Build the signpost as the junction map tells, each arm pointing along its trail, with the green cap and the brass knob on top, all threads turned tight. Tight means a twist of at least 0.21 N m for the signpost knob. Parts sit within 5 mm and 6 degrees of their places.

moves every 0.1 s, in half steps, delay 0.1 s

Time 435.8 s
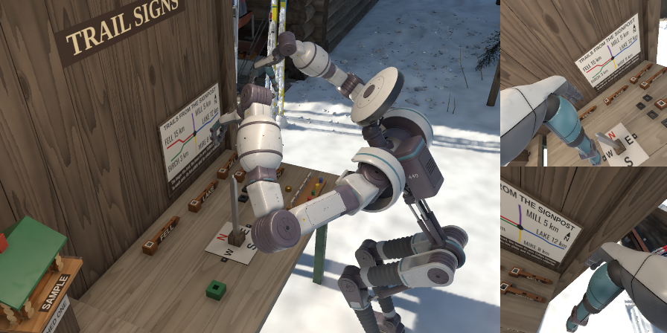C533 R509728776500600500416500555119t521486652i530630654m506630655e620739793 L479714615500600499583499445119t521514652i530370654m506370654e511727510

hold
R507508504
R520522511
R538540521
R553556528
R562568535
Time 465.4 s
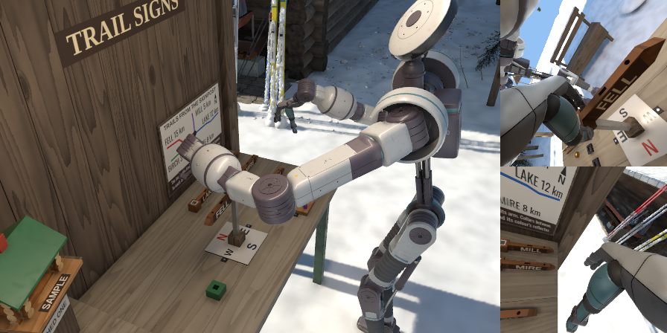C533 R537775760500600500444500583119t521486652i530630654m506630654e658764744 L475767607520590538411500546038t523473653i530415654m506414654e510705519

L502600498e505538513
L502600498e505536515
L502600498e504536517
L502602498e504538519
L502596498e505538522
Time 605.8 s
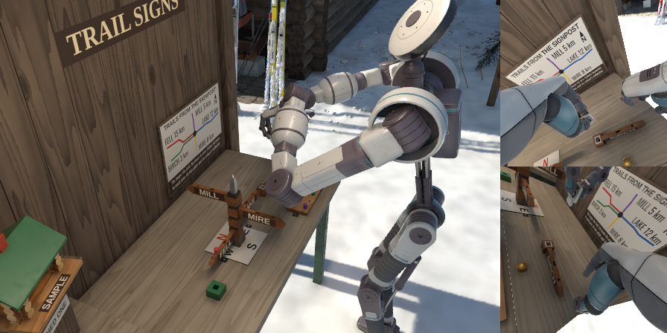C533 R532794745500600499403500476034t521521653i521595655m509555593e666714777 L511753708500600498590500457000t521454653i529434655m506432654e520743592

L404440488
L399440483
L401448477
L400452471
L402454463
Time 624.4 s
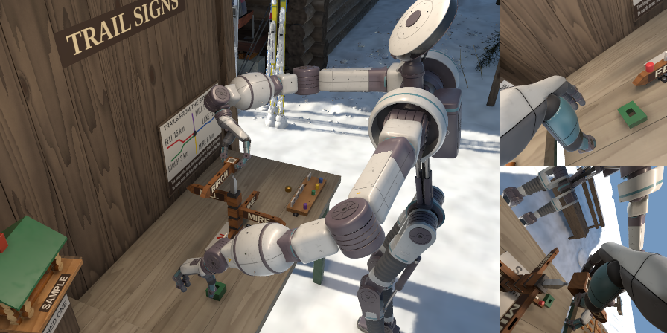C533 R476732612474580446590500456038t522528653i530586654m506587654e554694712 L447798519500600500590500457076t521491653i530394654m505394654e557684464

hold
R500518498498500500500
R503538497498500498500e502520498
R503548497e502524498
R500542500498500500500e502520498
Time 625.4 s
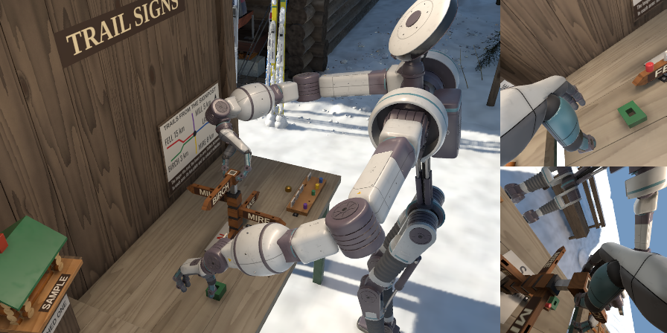C533 R476747611475579445590498456038t522528653i530586654m506587654e555702711 L447798519500600500590500457076t521491653i530394654m505394654e557684464

R500526500
R500532500
R500536498e502512498
R500538498
R500536500
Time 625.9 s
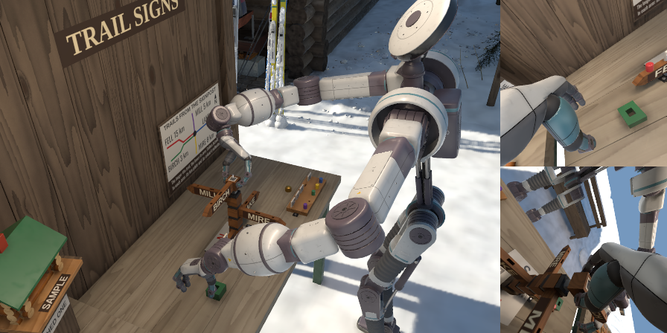C533 R476756611475579445590498457038t522528653i530586654m506587654e556706710 L447798519500600500590500457076t521491653i530394654m505394654e557684464

R500530500
R498522500
hold
R500506500
hold
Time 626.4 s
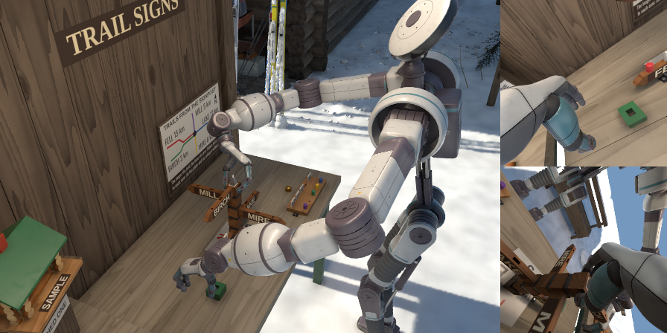C533 R476759611475579445590498457038t521528653i530586654m506587654e556708709 L447798519500600500590500457076t521491653i530394654m505394654e557684464

hold
R498502498t503523494i500485496m501491497 L499510514
Rt501508499i500495499m500497499 L501520531
Rt500499500i500501500m500501500 L509532551
R498502500 L515536561
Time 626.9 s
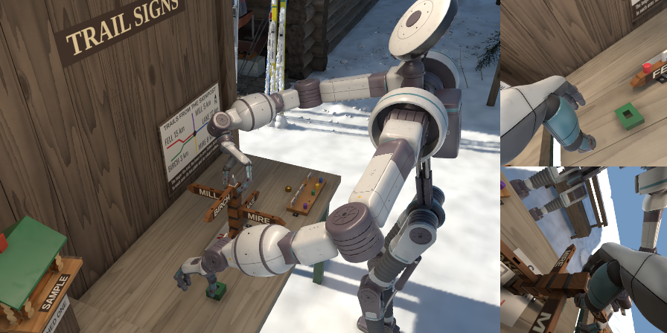C533 R476759611475579445590498456041t521526653i530587654m506588655e556709709 L448802527500600500590500457076t521491653i530394654m505394654e557691464

Ri500501500m500501500 L530542568
Rt500499500m500501500 L540540569
R500498500t500497500i500502500m500503500 L543540563
Rt500493500i500507500m500507500 L537538552
Rt500492500i500511500m500509500 L529536535
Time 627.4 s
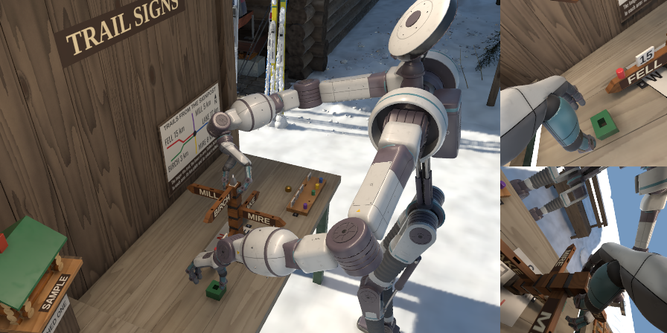C533 R476759611475579445590498456047t521523653i530591655m506592655e556709709 L457812541500600499590500457076t521491653i530394654m505394654e559705466

R500500500i500508500 L520528521
R506492510t500497500 L510516510
R513480523
R522464546e519480550 L500500500500502500500
R531458560500502500500e527476563
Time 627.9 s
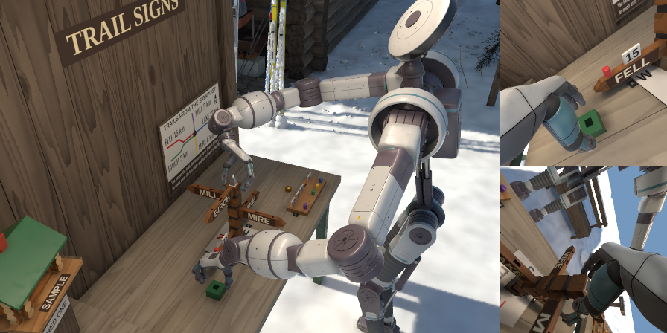C533 R479756615474579445590499456061t521517653i530598654m506598655e558707715 L459815544500600500590500456076t521491653i530394654m505394654e560708467

R539480552502506498500e534490565
R546514531503510497500e536512557
R551540518505520495500e544522559 L500502500
R554542516508530494500e550516567
R558542517508536494500e555510566
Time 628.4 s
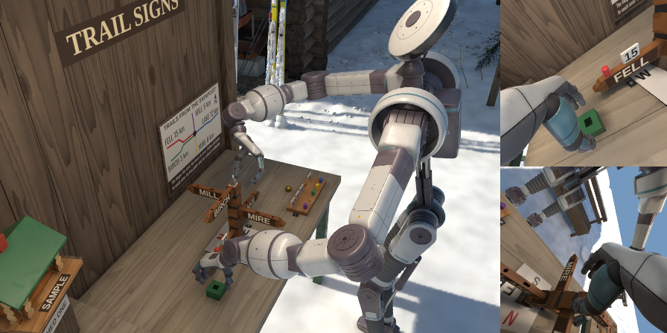C533 R491760625468583454581499441061t521517653i530598654m506598655e569708731 L459815544500600500590500456076t521491653i530394654m505394654e560708467

R560548516508538492500
R558546515508538492500
R556548515506536491500
R554550514507536489500
R552550514507536489500e540496540
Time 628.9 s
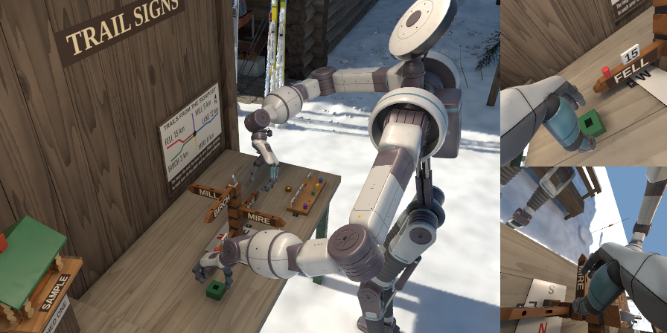C533 R504771629462588471559499419061t521517653i530598654m506598655e582710745 L459815544500600500590500456076t521491653i530394654m505394654e560708467

R552548514506536491500e537490537
R554550516504536491500e537494535
R553550520503536488500e538496533
R550548526503536488500e538498531
R546544531503538488500e538498529
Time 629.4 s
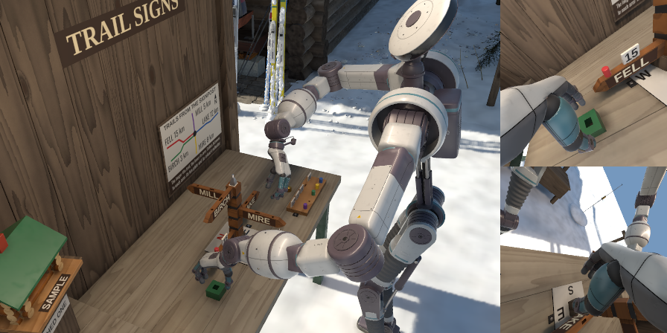C533 R519785636464592489527499404061t521517653i530598654m506598655e591708754 L459815544500600500590500456076t521491653i530394654m505394654e560708467

R545546535503538488500
R541540544501536488500
R538536550501536488500
R532530557501536488500
R527526562499538487500
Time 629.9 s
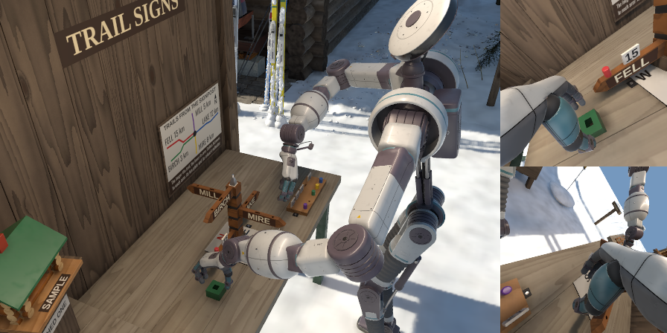C533 R528794647471596500497499400061t521517653i530598654m506598655e603710762 L459815544500600500590500456076t521491653i530394654m505394654e560708467

R521518568499538487500
R519514570498536489500e561500530
R515510571498536489500
R512508573496538489500
R510506574496538489500
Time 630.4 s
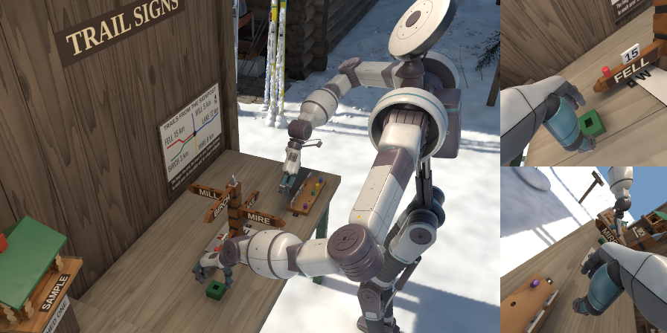C533 R533798665482598506464499407061t521517653i530598654m506598655e620711770 L459815544500600500590500456076t521491653i530394654m505394654e560708467

R507504576496536489500
R505504575494536490500
R503502577494538490500
R505504577494538490500e554490516
R505504575494536492500
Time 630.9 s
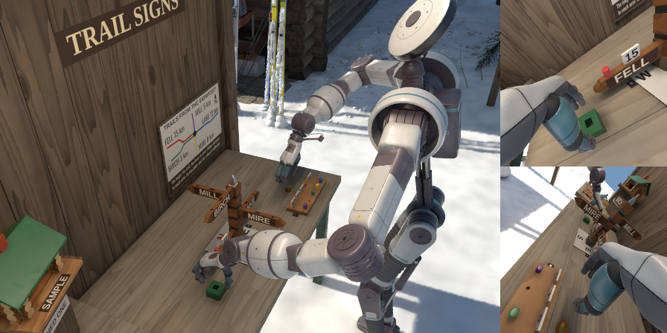C533 R535799687495600504433500426061t521517653i530598654m506598655e635710775 L459815544500600500590500456076t521491653i530394654m505394654e560708467

R504506571494534492500
R506510565494532492500
R506510553495526495500
R505510540497520497500
R503506521
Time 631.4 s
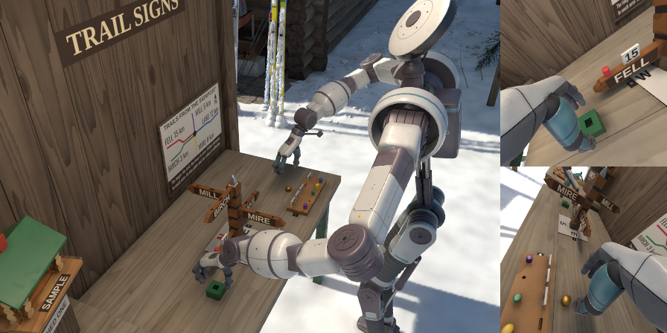C533 R536801700500600500418500443061t521517653i530598654m506598655e645710777 L459815544500600500590500456076t521491653i530394654m505394654e560708467

hold
R500500500500500500500
hold
L500502500
L500508500
L500518502500498500500
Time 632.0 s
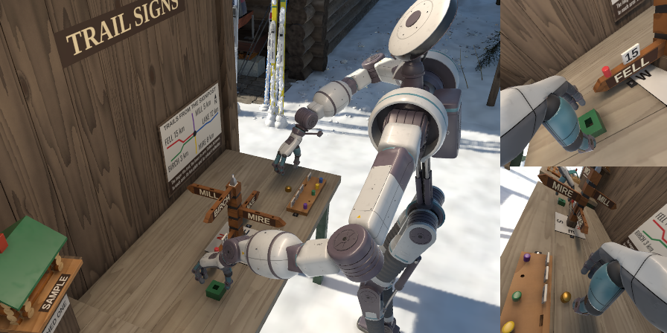C533 R536801701500600500417500444061t521517653i530598654m506598655e646710777 L459816544500600499590500456076t521491653i530394654m505394654e560709467

L500528502
L500534502502498498500
L498534500
L500530500500500500500
L500522500
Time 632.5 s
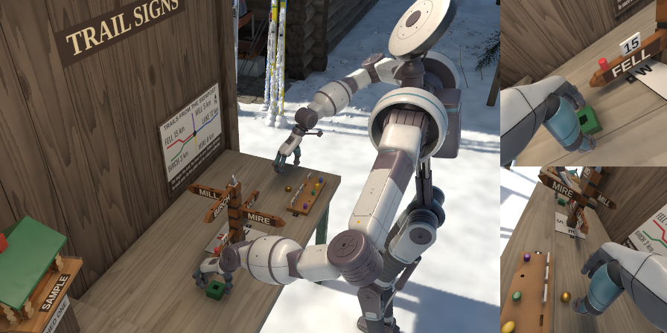C533 R536801701500600500417500444061t521517653i530598654m506598655e646710777 L459824544501600500590499457076t521491653i530394654m505394654e561716469

L500516500
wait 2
L500500500
hold
Lt501496500i500502500m500502500
Lt501493500i500505500m500505500
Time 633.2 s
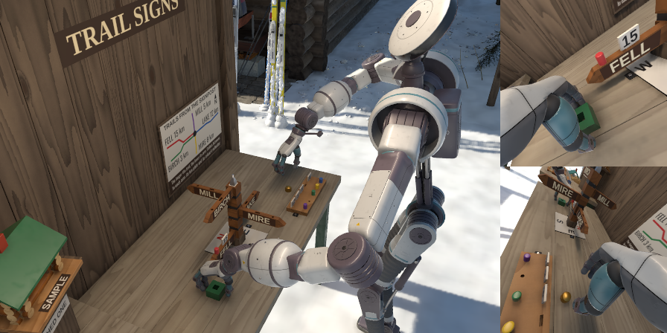C533 R536801701500600500417500444061t521517653i530598654m506598655e646710777 L459826544500600500590500457076t521490653i530394654m505394654e561718470

Li500505500
Lt500495500i500505500m500505500
Lt500496500i500505500m500505500
Lt500496500i500505500m500505500
Lt500496500i500505500m500505500
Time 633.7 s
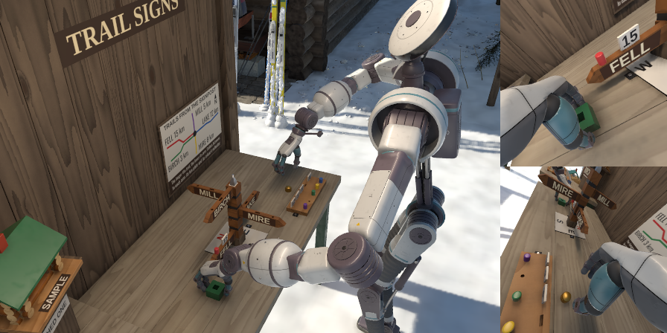C533 R536801701500600500417500444061t521517653i530598654m506598655e646710777 L459826544500600500590500457061t522482653i530401654m506401654e561718470

Lt500497500i500505500m500505500
Lt500497500i500505500m500505500
Lt500501500i500505500m501500500
Lt500495500i500502500m500501500
Lt501483498i500508499m500504499
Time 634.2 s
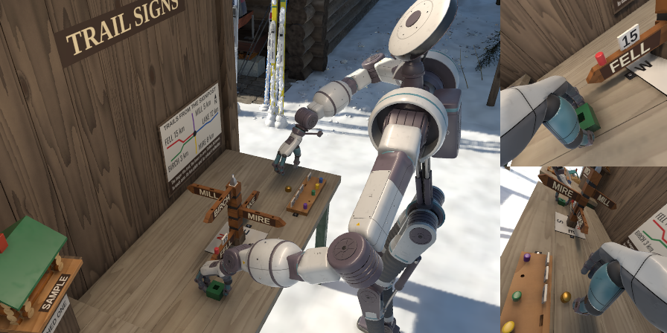C533 R536801701500600500417500444061t521517653i530598654m506598655e646710777 L459826544500600500590500457054t522481653i530407655m506406655e561718470

Lt502472495i500514497m500508498
Lt502472494i500517496m500509497
L500498500t502471494i500519496m500512497
L500494500t502472494
L500490500
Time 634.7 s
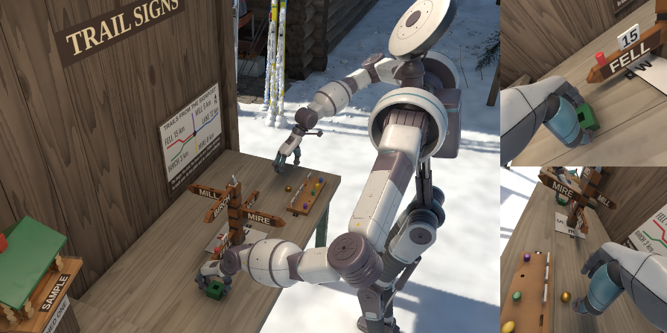C533 R536801701500600500417500444061t521517653i530598654m506598655e646710777 L459825544500600500590500457050t522478653i530408654m506407654e561718470

L500482500
L504474501
L518464504e500456484
L538454505e501432476
L559442509
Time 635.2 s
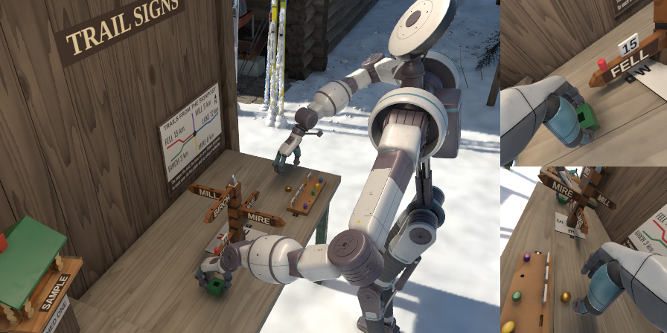C533 R536801701500600500417500444061t521517653i530598654m506598655e646710777 L463818545500600500590500457050t522478653i530408654m506407654e561709466

L575436513
L580434518
L578432526
L577430530e455342516
Re500496500 L577426532500502498500e471360520
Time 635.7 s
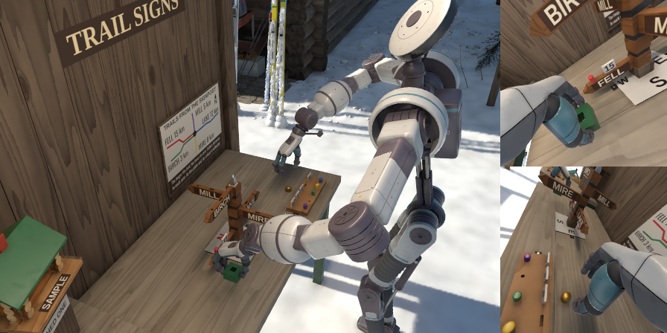C533 R536801700500600500417500444061t521517653i530598654m506598655e646709777 L482801550500600500590500457050t522478653i530408654m506407654e555674465

L573418533
L572420535
L562412541
L553410545
L544412551
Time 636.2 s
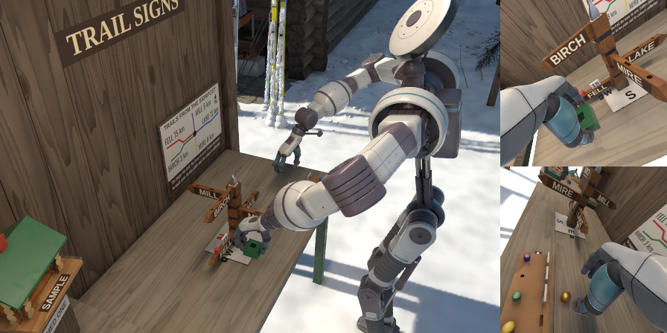C533 R536801701500600500417500444061t521517653i530598654m506598655e646709777 L498782559500600500590500457050t522478653i530408654m506407654e555649468

L536410557e498428526
L525408563e493432529
L514408567e488436536
L500410572e483442537
L489416573e475442546
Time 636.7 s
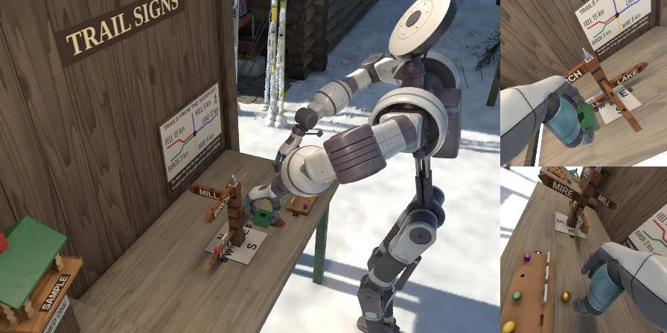C533 R536801701500600500417500444061t521517653i530598654m506598655e646709777 L504757576500600500590500457050t522478653i530408654m506407654e553633476

L475418574e471438557
L462420576e468430567
L454430576e464434578
L445436578e464434584
L438444576e467434589
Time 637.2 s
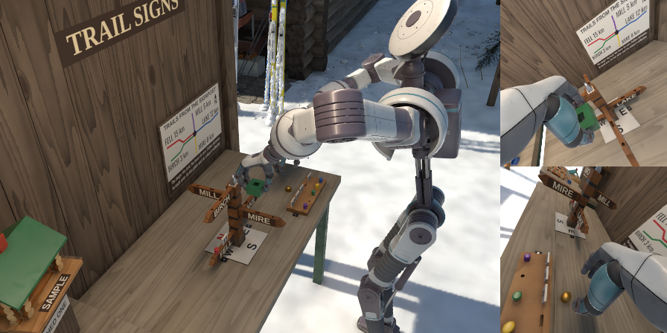C533 R536801701500600500417500444061t521517653i530598654m506598655e646709777 L494738595501600499590499457050t522478653i530408654m506407654e544615494

L430454574e467442593
L429468568e465464582
L433484559e462492559
L450506538e460528522
L467518517e468542497
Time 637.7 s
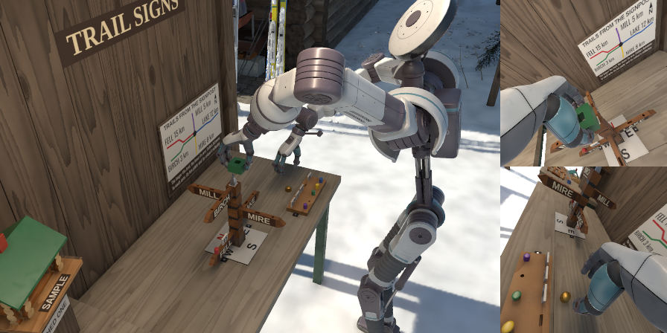C533 R536801701500600500417500444061t521517653i530598654m506598655e646709777 L479731611501600499590499456050t522478653i530408654m506407654e534608513

L485518503e482530490
hold
Li499518496m501510498
hold
hold
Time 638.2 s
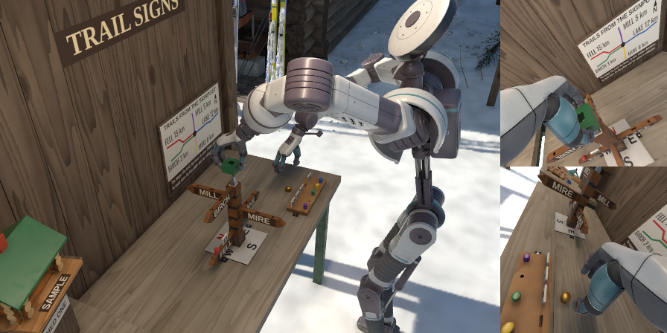C533 R536801701500600500417500444061t521517653i530598654m506598655e646709777 L476734612500600500590499456050t522478653i530408654m506407654e531612512

hold
hold
L498500498
hold
hold
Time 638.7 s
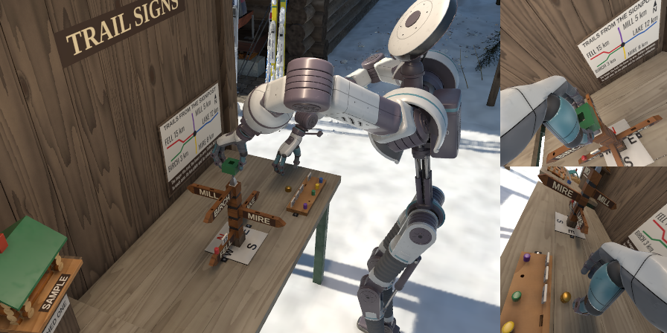C533 R536801700500600500417500444061t521517653i530598654m506598655e646709777 L476734612500600500590499456050t522478653i530408654m506407655e531612512

L500514498498498500500
L501528496
L501540496498498500500
L501540496
L500538498
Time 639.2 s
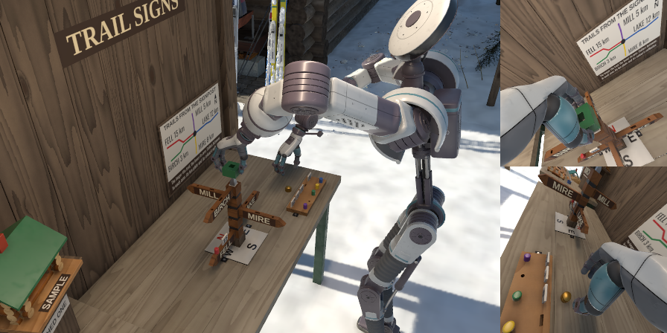C533 R536801701500600500417500444061t521517653i530598654m506598655e646709777 L476740611501600498591499458050t522478653i530408654m506407655e528616513

L502534500500502500500
L502528500500504500500
L500522500500504502500
L500522500500504500500
L498522500500504500500
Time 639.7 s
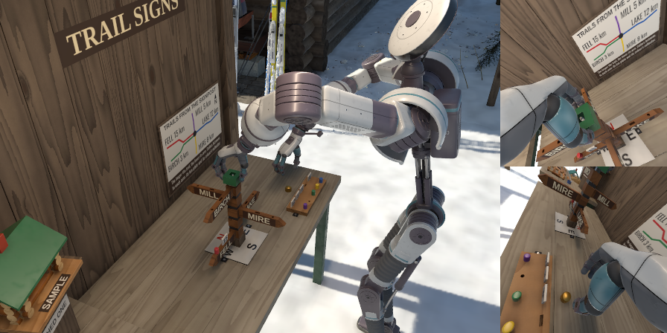C533 R536801701500600500417500444061t521517653i530598654m506598655e646709777 L477747611500600498590499456050t522478653i530408654m506407655e524622513

L498516500
L498508500
L498504500
hold
hold
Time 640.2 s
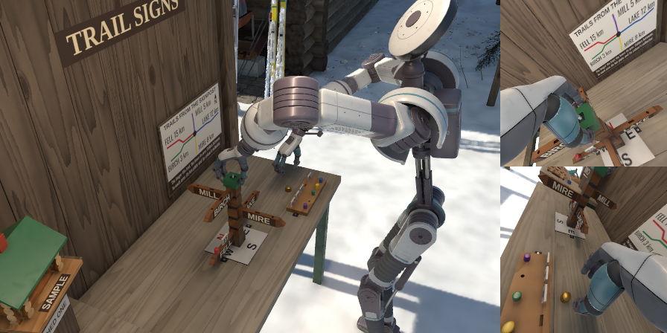C533 R537801701500600500417500444061t521517653i530598654m506598655e646709777 L477750611500600498589499454050t522478653i530408654m506407655e524623513

Lt501471493
hold
Rt500497501i499504501m500494498
Rt500488502i497515502m500474485
Rt500479501i494521501m502460462
Rt501477499i493525497m502465451
Rt501481497m502482459
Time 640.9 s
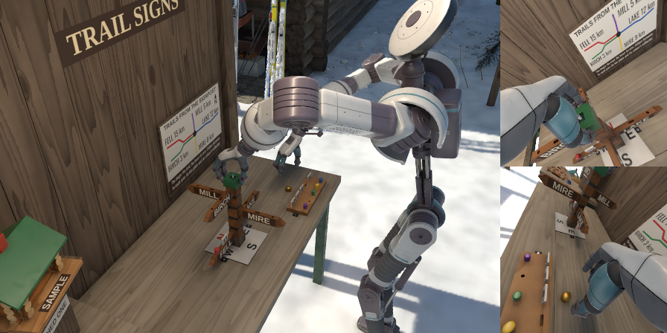C533 R537801701500600500417500444069t521501655i525617656m507564628e646709777 L477750611500600498589499454050t522478653i530408654m506407655e524623512

Rt500489497m501498478
Rm501499489
Rm500499494
R498504500t500505501i500499500 Lt500478496i500514498m500507499
R498520500t500509501i500496501 L498502500t500492499i500505499m500503499
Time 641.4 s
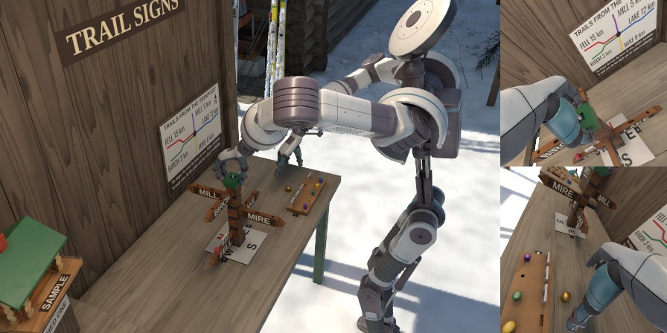C533 R537801701500600500417500444085t521487652i522629653m508554594e646710777 L477750611500600498589499454050t522478653i530408654m506407655e524623512

R498540500t500512501i500493501 L498500500t500501500i500499500m500499500
R500562502t500512500i500491501
R500572502t500511500i500490501 Li500499500m500499500
R500564500t500511500i500490500e490526490 Lt500500499i500499500m500499500
R500546500t500511500i500489500e492516492 Lt500502500i500497500m500497500
